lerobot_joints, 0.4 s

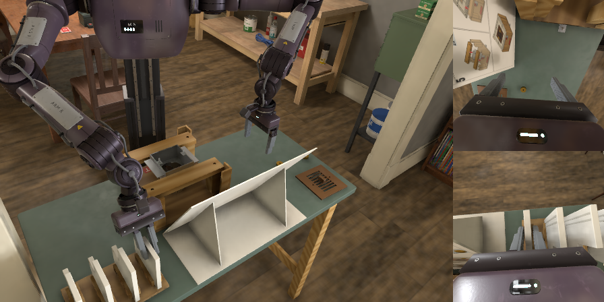R joints 64 20 -81 61 -44 -26 93, 675 -62 119, 48 17 -86, 35 -94 1, 18. L joints 99 77 -122 120 -68 -9 -118, 357 333 162, 0 0 -100, -93 -36 0, 97. Torso joints 849. Base. Camera 1190 -80 846, -73 27 -62, 28 96 8
{"right_j1.pos": 64.1, "right_j2.pos": 20.0, "right_j3.pos": -81.0, "right_j4.pos": 60.8, "right_j5.pos": -44.3, "right_j6.pos": -26.2, "right_j7.pos": 92.5, "right_grip.pos": 16, "left_j1.pos": 99.2, "left_j2.pos": 76.6, "left_j3.pos": -122.2, "left_j4.pos": 119.6, "left_j5.pos": -68.2, "left_j6.pos": -9.3, "left_j7.pos": -118.4, "left_grip.pos": 89, "t1.pos": 849.2, "forward.pos": 0.0, "left.pos": 0.0, "turn_left.pos": 0.0}

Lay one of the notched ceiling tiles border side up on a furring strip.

{"right_j1.pos": 64.3, "right_j2.pos": 20.3, "right_j3.pos": -80.7, "right_j4.pos": 61.4, "right_j5.pos": -45.0, "right_j6.pos": -26.4, "right_j7.pos": 92.8, "right_grip.pos": 0, "left_j1.pos": 99.2, "left_j2.pos": 76.4, "left_j3.pos": -121.8, "left_j4.pos": 119.9, "left_j5.pos": -68.4, "left_j6.pos": -8.7, "left_j7.pos": -116.6, "left_grip.pos": 88, "t1.pos": 849.3, "forward.pos": 0.0, "left.pos": -0.1, "turn_left.pos": 0.0}
